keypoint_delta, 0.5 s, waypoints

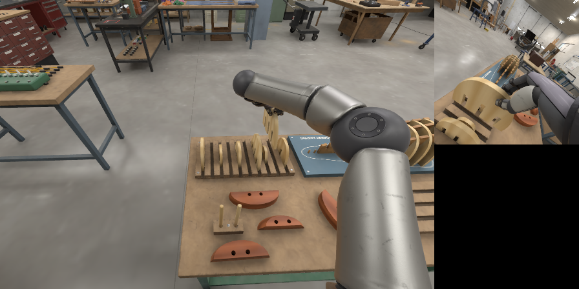R 201 370 509, 18 94 30, 98 -20 4, 7, tips 13 28 105, 20 48 106, 5 48 105, -8 36 46. Base. Camera 649, 0 72 69, 100 0 0

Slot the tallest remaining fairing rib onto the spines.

R712482510507499500493502499t502518494i498490496m499493497r500500500 B500500500
